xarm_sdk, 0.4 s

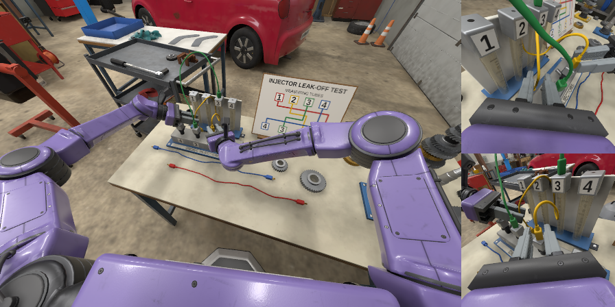R 586 129 137, 84 46 -27, 48 -88 -1, 26. L 651 222 125, 31 -83 -46, -94 -35 0, 21. Base. Camera 125 8 585, 61 6 -79, 10 -99 0
right.set_servo_cartesian([586.5, 128.7, 136.6, -178.7, -74.3, 27.3])
right.set_gripper_position(234)
left.set_servo_cartesian([651.0, 222.2, 124.7, 180.0, -62.8, -69.5])
left.set_gripper_position(189)
base.move(0.0, 0.0, 0.0)

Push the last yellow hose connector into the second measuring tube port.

right.set_servo_cartesian([586.7, 128.9, 136.7, -178.3, -74.2, 26.9])
left.set_servo_cartesian([651.3, 221.5, 124.5, 180.1, -62.8, -69.5])
left.set_gripper_position(0)
base.move(-0.1, 0.0, 0.0)
